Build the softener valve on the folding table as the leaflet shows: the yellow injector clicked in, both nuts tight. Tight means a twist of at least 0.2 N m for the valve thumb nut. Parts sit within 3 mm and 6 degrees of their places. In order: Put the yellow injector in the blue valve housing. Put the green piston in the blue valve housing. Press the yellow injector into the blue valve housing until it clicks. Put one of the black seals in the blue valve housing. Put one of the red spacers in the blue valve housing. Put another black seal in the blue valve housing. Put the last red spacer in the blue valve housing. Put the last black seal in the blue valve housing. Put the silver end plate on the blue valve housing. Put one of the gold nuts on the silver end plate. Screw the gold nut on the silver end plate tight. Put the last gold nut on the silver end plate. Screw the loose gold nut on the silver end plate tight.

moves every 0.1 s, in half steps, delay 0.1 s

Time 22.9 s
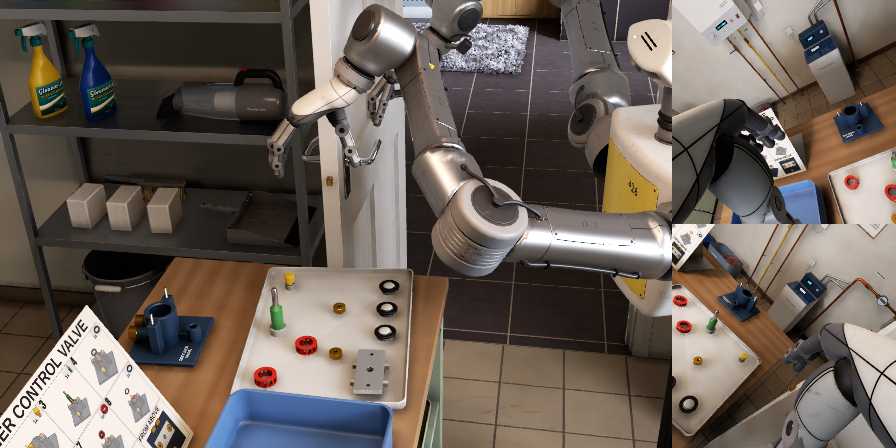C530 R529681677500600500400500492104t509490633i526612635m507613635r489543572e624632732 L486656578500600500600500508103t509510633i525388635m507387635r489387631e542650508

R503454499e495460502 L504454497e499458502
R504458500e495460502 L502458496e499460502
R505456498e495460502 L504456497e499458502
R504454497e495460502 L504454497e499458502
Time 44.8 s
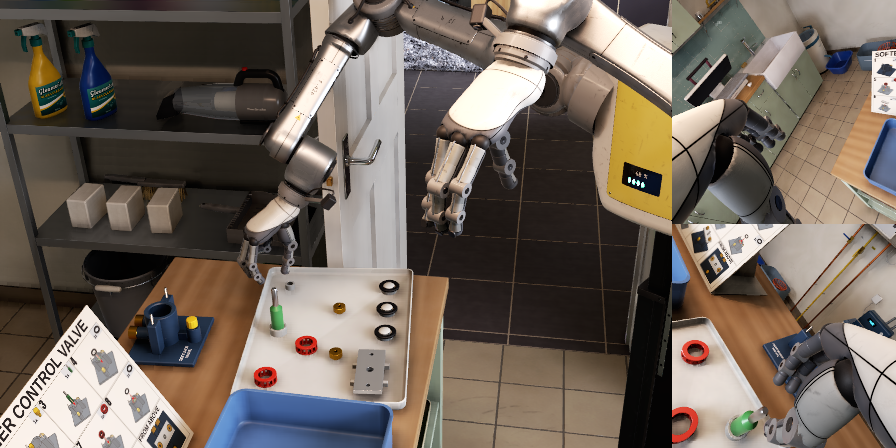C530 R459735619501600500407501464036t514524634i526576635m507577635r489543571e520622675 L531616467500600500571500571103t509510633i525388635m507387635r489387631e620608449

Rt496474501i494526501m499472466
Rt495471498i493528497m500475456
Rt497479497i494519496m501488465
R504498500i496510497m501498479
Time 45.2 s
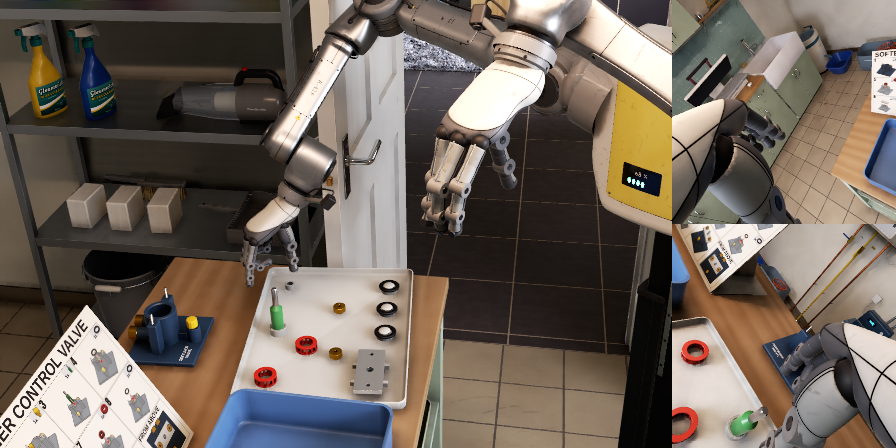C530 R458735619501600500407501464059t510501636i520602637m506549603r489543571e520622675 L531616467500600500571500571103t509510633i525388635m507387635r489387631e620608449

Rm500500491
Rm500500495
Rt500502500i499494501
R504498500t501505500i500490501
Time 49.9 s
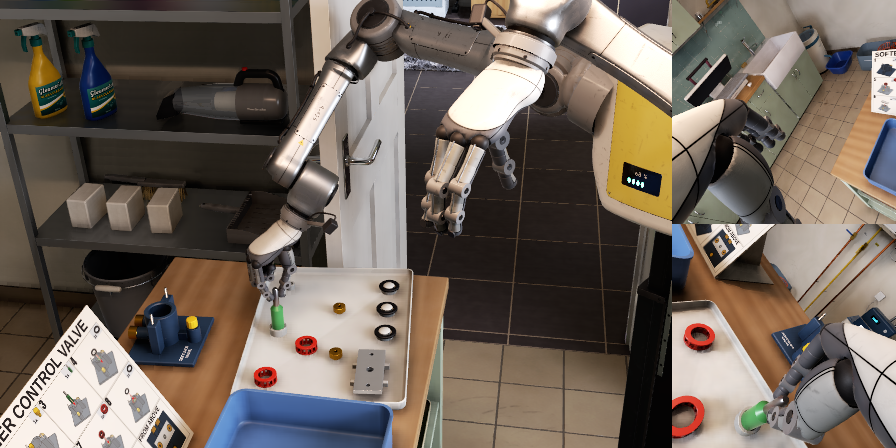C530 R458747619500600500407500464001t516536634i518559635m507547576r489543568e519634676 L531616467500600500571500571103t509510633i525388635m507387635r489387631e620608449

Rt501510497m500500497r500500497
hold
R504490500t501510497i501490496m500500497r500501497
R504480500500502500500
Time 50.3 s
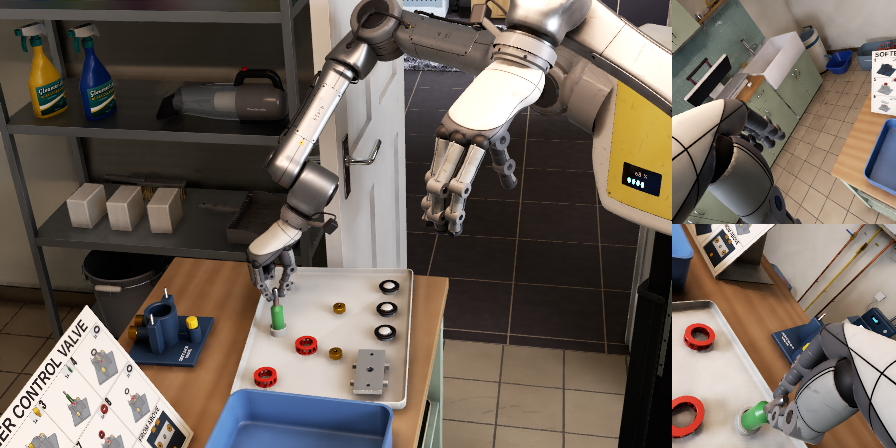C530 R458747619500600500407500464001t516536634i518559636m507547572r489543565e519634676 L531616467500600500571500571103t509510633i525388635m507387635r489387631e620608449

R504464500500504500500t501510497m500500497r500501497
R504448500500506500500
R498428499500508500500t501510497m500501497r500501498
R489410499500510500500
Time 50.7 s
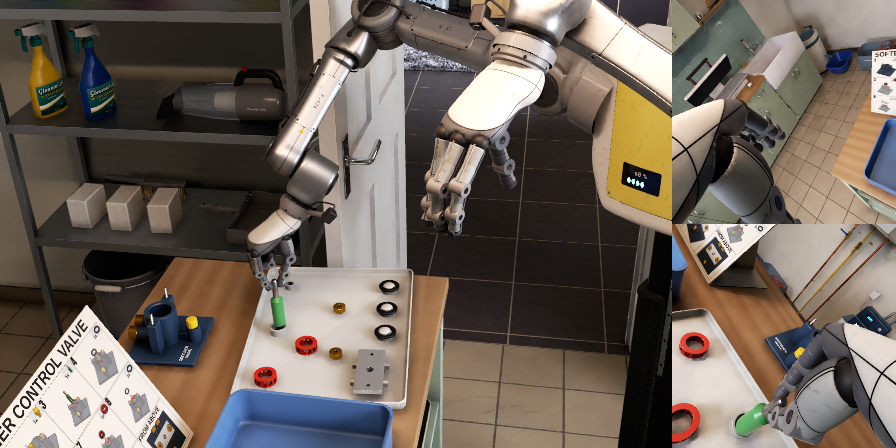C530 R458740619500600500406500467001t516536634i518559635m507548569r489545561e520628676 L531616467500600500571500571103t509510633i525388635m507387635r489387631e620608449

R471406499500510500500
R453414497500512500500t501510497i501491497r500501499
R432430498500512500500
R417450497498512499500
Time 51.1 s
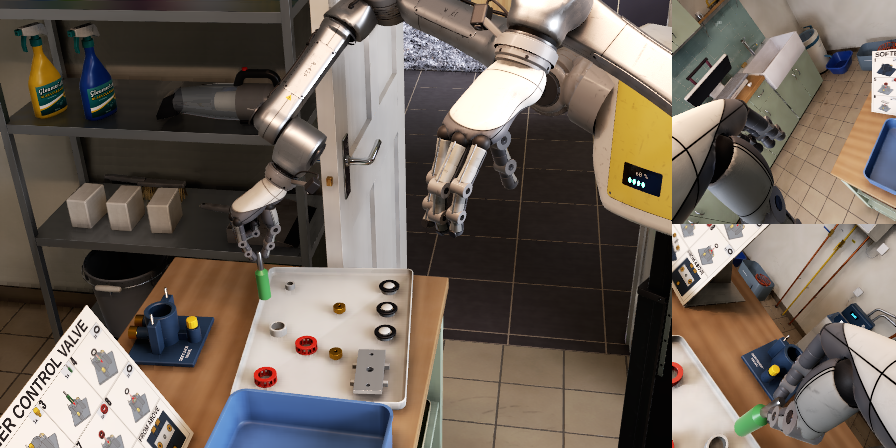C530 R450722619500600501403500475002t516536634i518559635m507549568r489546560e521616674 L532616467500600500571500571103t509510633i525388635m507387635r489387631e620608449

R408470497498510499500
R402484496499512502500
R400492495501512503500
R400494495501512503500
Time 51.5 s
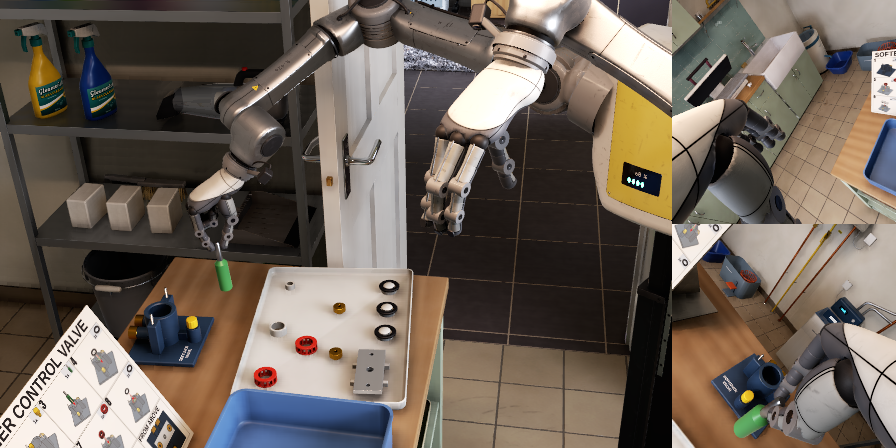C530 R431717618501600500402501482002t516536634i517559635m507549568r489546560e518626673 L531616467500600500571500571103t509510633i525388635m507387635r489387631e620608449

R404498495501512503500
R408502497500512504500
R419506498500510504500
R435512497501508503500
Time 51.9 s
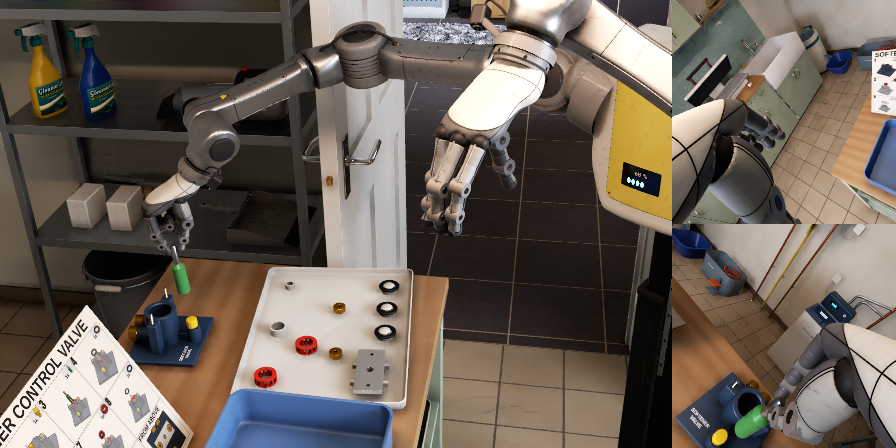C530 R410717617501600499400501490002t516536634i517559635m507549568r489546560e510643664 L531616467500600500571500571103t509510633i525388635m507387635r489387631e620608449

R457516497501506503500
R479516498503506504500
R495510502
hold
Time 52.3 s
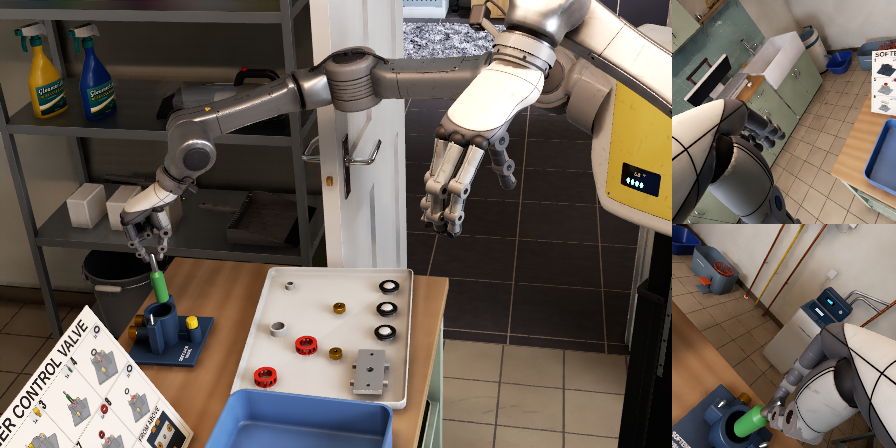C530 R402721617501600500400501494002t516536634i517559635m507549568r489546560e505651655 L531616467500600500571500571103t509510633i525388635m507387635r489387631e620608449

hold
hold
hold
R496504503499500502500t501510497
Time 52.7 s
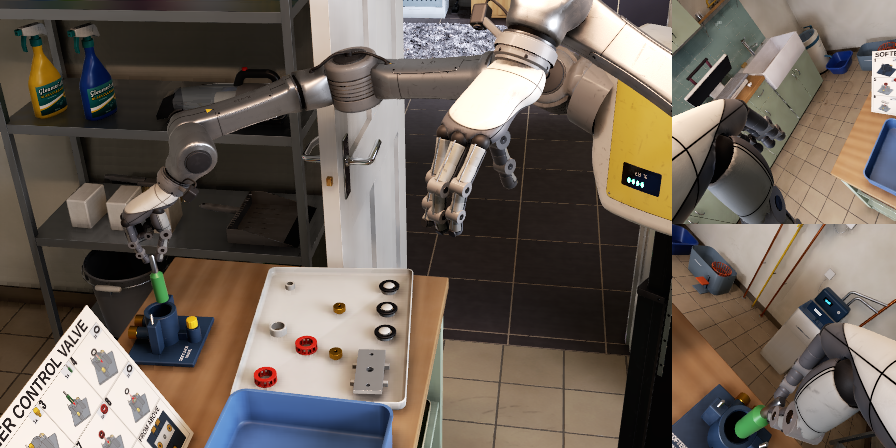C530 R402721617500600500400500495002t516536634i517559635m507549568r489546560e505651654 L531616467500600500571500571103t509510633i525388635m507387635r489387631e620608449

R491514505t501510497
R491532505t501510497
R496544503t501509497
R502554501t501509497
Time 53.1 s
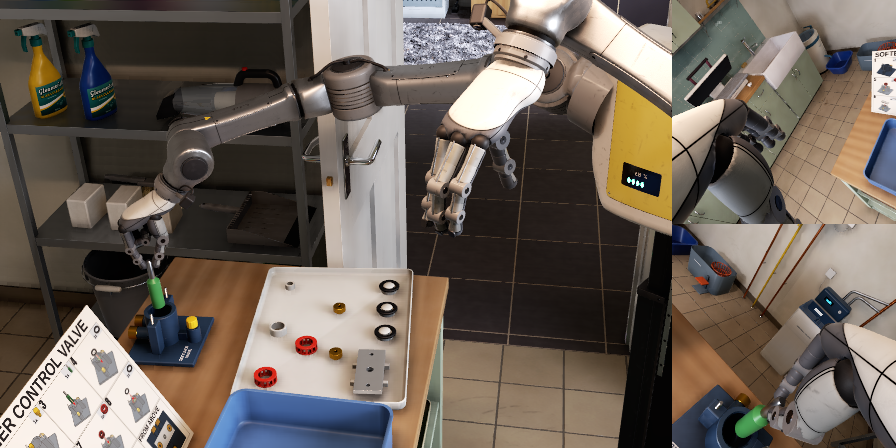C530 R400726617500600500400500494002t516536634i517559635m507549568r489546560e504655652 L531616467500600500571500571103t509510633i525388635m507387635r489387631e620608449

R503556499t501509497
R504548500t501510498
R504536500t501510498
R504526500t501510498
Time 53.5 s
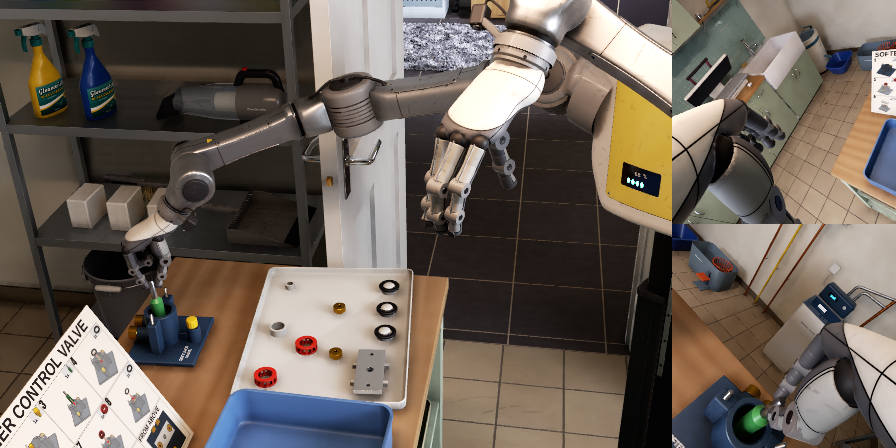C530 R399737617500600500400500494002t516536634i517559635m507549568r489546560e504662648 L531616467500600500571500571103t509510633i525388635m507387635r489387631e620608449

R504520500t501510497
R504518500t500509497
R504516500t500509497
R504512500t500509497
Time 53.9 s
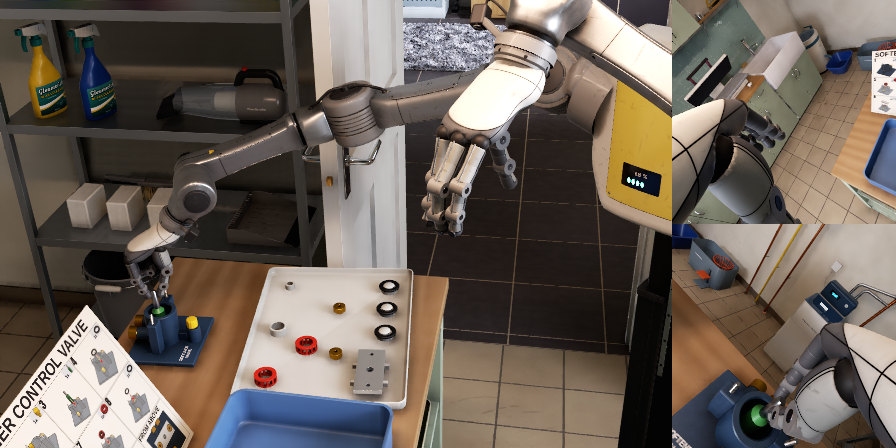C530 R399743618500600500400500495002t516536634i517559635m507549568r489546560e504665646 L531616467500600500571500571103t509510633i525388635m507387635r489387631e620608449

R504508500t500509497
R504508500t500510497
R504508500t500510498
Rt500509498
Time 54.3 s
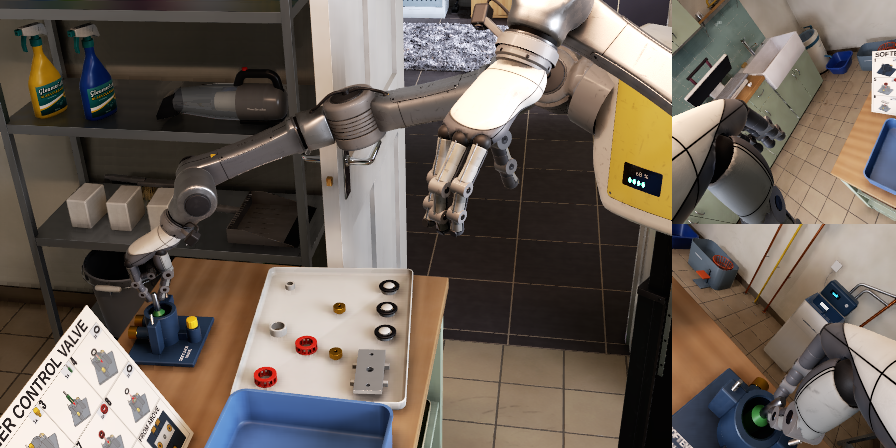C530 R399744617499600500400499495002t516536634i518559635m507549568r489546560e504667645 L532616467500600500571500571103t509510633i525388635m507387635r489387631e620608449

R504508502t500509498
Rt500510497
Rt500510497
Rt500507498i501494498
R506502501t500503499i500498499
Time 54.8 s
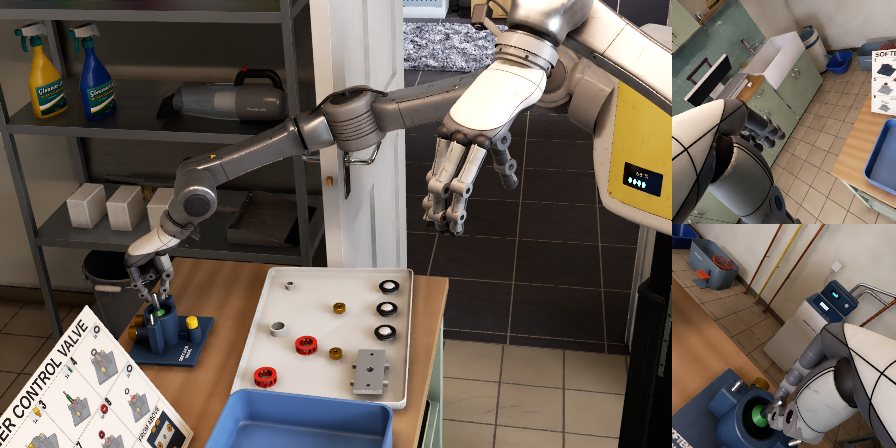C530 R399744617499600499400499495002t516536634i518559635m507549568r489546560e503667644 L532616467500600500571500571103t509510633i525388635m507387635r489387631e620608449

R507498499t500499500i500501500
R507496499
R507496499t500499500i500501500
Rt500499500i500501500
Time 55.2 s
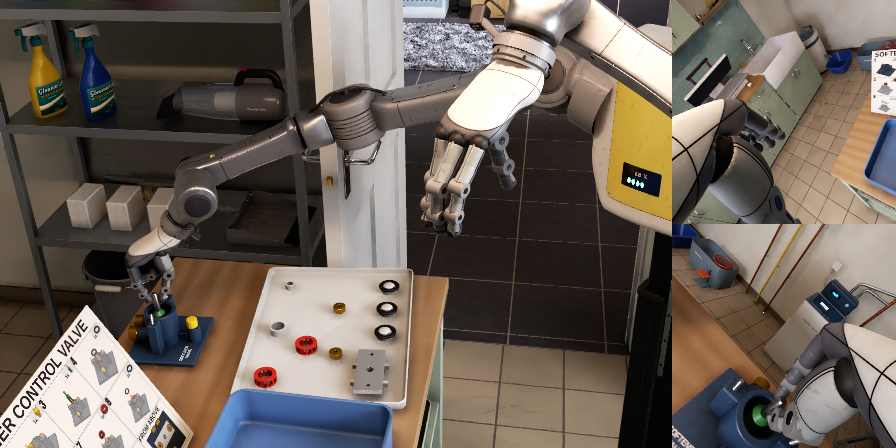C530 R400744617500600500400500495004t516534634i518560635m507549568r489546560e504666645 L531616467500600500571500571103t509510633i525388635m507387635r489387631e620608449

R507494499t499497500i499503500
R507490499500504500500t499493500i499509500m500499503r500499503
R504488500500510500500t499491500i499513500m500499505r500499506
R503480499500518500500t498491500i499513500m500499509r500499506
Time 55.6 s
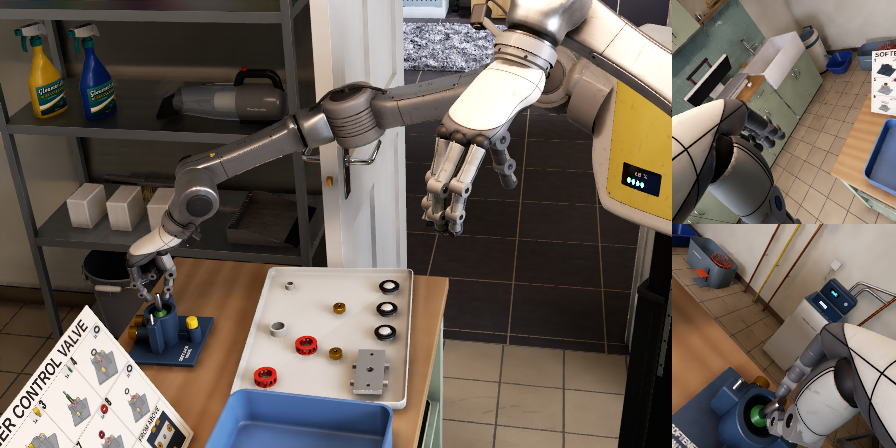C530 R400743617500600500400500496011t515529634i517565635m507548569r489546561e504666646 L531616467500600500571500571103t509510633i525388635m507387635r489387631e620608449

R504474500500524500500t499495500r500499506
R507466499500532500500t500498500i500504500m500501504r500499505
R510464498500538500500t500501500m500500502r500499505
R521470499503540499500t500502500m500500502r500499503
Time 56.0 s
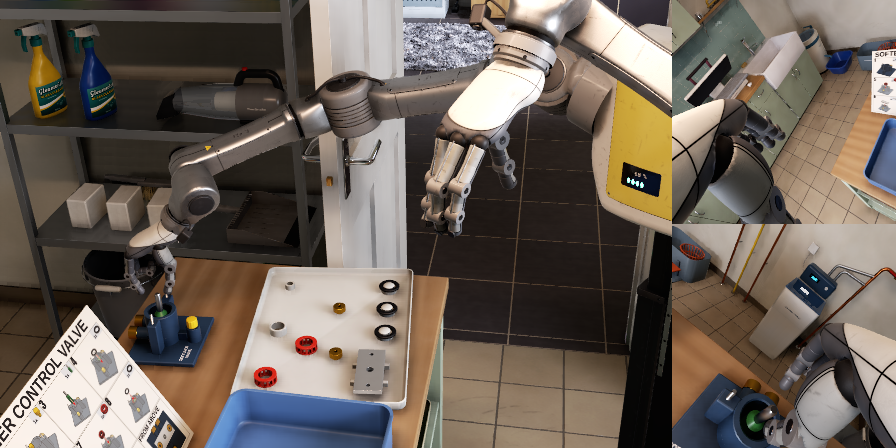C530 R400739617499600499401499515023t514523634i516576635m507548577r489544569e503660646 L531616467500600500571500571103t509510633i525388635m507387635r489387631e620608449

R531480495501540498500m500499503
R537488493501540498500m500500502
R538494494501540498500m500500502
R540496495501540498500
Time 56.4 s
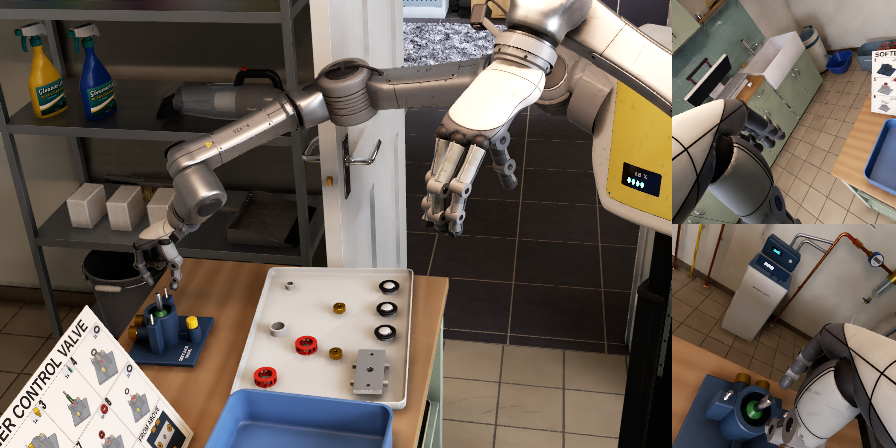C530 R406736616499600500410500543021t514525634i517577635m507547579r489543571e502655647 L531616467500600500571500571103t509510633i525388635m507387635r489387631e620608449

R541498493501540498500
R539502493501540498500
R538506492501540498500
R532516494501540498500
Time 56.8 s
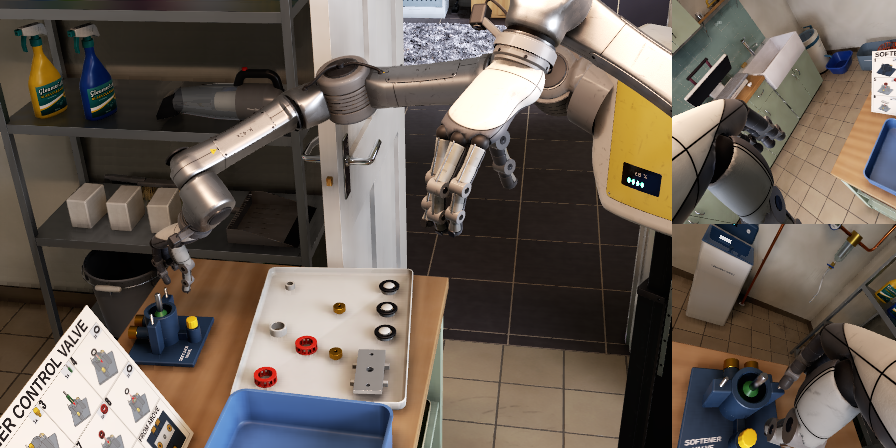C530 R413736616499600499425500566021t514525634i517577635m507547580r489543571e501653646 L531616467500600500571500571103t509510633i525388635m507387635r489387631e620608449

R524524496501540498500
R517530497501540498500
R512530499501538498500
R508526497501530498500
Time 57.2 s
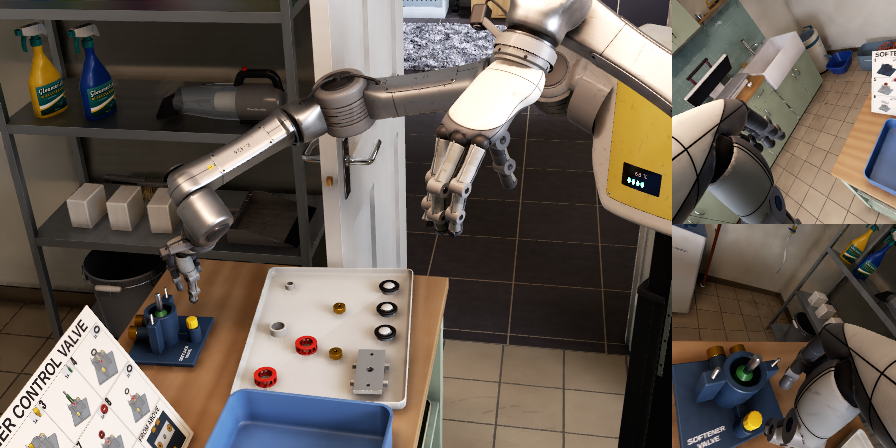C530 R417741615500600499447500585021t514525634i517577635m507547580r489543571e499657640 L531616467500600500571500571103t509510633i525388635m507387635r489387631e620608449

R505520498501524498500
R504512500501516498500
R504504500500510500500
R504500500
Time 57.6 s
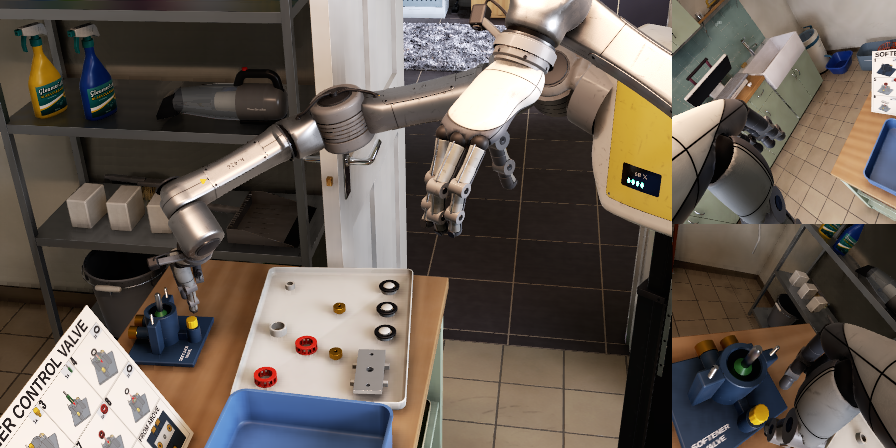C530 R417746615501600500461501592021t514525634i517577635m507547580r489543571e498662632 L531616467500600500571500571103t509510633i525388635m507387635r489387631e620608449

hold
hold
hold
R504506502502500501500
R504518502
